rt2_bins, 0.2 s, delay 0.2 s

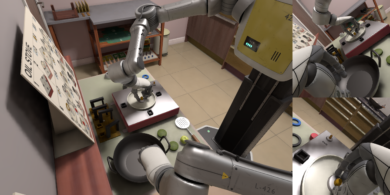R 534 -230 87, 0 0 -100, -100 -7 0, 21, tips 15 32 134, 26 69 135, 7 69 135, -11 43 71. L 666 141 158, 0 -20 -98, 1 98 -20, 26, tips 15 -30 134, 25 -71 135, 7 -72 135, -11 -43 71. Base. Camera 799 350 699, -32 -64 -69, -90 44 1

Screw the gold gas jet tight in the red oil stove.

0 128 128 128 128 128 128 230 128 129 128 128 127 128 128 126 128 128 128 128 128 128 128 128 128 128 191 128 128 128 128 128 128 128 128 128 128 128 128 128 128 128
